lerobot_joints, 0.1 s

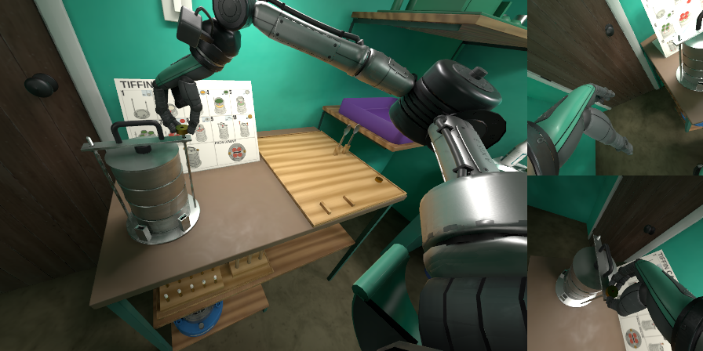R joints 126 54 -95 101 104 -65 6, 545 -138 254, -1 1 -100, 73 68 0, 19, tips 15 30 124, 23 64 126, 6 63 125, -10 42 56, -22 41 51. L joints 82 62 -32 125 73 -107 47, 458 244 282, 0 0 -100, -100 0 0, 96, tips 15 12 123, 21 -106 124, 4 -106 125, -13 -107 122, -28 -104 102. Torso joints 181. Base. Head -35 29. Camera 164 -52 437, 60 -50 -63, -56 -82 12
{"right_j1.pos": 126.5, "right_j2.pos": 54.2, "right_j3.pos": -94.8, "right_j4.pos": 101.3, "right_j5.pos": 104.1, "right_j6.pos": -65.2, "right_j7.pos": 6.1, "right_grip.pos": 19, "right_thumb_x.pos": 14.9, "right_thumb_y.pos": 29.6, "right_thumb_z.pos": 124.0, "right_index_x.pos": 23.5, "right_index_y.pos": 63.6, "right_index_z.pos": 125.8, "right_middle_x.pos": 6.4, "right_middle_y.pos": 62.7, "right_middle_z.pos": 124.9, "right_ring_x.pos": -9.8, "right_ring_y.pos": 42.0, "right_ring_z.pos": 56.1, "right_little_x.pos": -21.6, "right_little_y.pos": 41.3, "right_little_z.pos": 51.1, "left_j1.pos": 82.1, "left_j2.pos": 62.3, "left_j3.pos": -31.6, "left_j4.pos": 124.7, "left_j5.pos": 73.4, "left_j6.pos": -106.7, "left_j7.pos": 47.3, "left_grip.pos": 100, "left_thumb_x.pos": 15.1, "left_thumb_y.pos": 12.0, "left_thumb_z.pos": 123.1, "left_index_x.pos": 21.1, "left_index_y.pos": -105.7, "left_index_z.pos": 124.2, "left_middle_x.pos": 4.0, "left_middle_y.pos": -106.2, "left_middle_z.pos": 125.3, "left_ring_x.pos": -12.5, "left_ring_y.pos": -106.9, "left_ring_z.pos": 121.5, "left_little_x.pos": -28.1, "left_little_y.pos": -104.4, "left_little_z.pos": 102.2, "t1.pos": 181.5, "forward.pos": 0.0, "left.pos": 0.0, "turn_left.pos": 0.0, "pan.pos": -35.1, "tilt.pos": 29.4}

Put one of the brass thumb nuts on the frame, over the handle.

{"right_j1.pos": 126.0, "right_j2.pos": 54.4, "right_j3.pos": -94.9, "right_j4.pos": 101.7, "right_j5.pos": 103.7, "right_j6.pos": -64.8, "right_j7.pos": 6.2, "right_grip.pos": 4, "right_thumb_x.pos": 16.1, "right_thumb_y.pos": 43.4, "right_thumb_z.pos": 120.0, "right_index_x.pos": 22.9, "right_index_y.pos": 55.8, "right_index_z.pos": 123.5, "right_middle_x.pos": 6.2, "right_middle_y.pos": 57.3, "right_middle_z.pos": 122.8, "right_ring_x.pos": -10.0, "right_ring_y.pos": 41.9, "right_ring_z.pos": 56.2, "right_little_x.pos": -21.0, "right_little_y.pos": 40.7, "right_little_z.pos": 51.7, "left_j1.pos": 82.1, "left_j2.pos": 62.3, "left_j3.pos": -31.6, "left_j4.pos": 124.7, "left_j5.pos": 73.4, "left_j6.pos": -106.7, "left_j7.pos": 47.4, "left_grip.pos": 100, "left_thumb_x.pos": 15.1, "left_thumb_y.pos": 12.0, "left_thumb_z.pos": 123.1, "left_index_x.pos": 21.1, "left_index_y.pos": -105.7, "left_index_z.pos": 124.2, "left_middle_x.pos": 4.0, "left_middle_y.pos": -106.2, "left_middle_z.pos": 125.3, "left_ring_x.pos": -12.5, "left_ring_y.pos": -106.9, "left_ring_z.pos": 121.5, "left_little_x.pos": -28.1, "left_little_y.pos": -104.4, "left_little_z.pos": 102.2, "t1.pos": 181.5, "forward.pos": 0.0, "left.pos": -0.1, "turn_left.pos": 0.0, "pan.pos": -35.0, "tilt.pos": 29.4}
